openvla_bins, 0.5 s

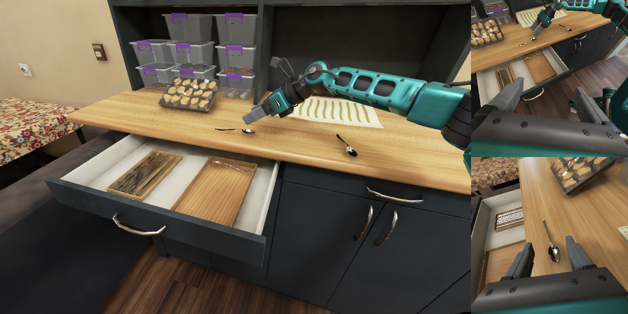R 51 -127 630, -72 30 62, 43 -51 74, 60. L -239 -59 172, 57 21 80, 59 57 -57, 94. Camera 1242, 0 -82 -57

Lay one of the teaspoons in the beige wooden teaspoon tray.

117 129 138 128 127 129 134 128 128 128 128 128 128 255
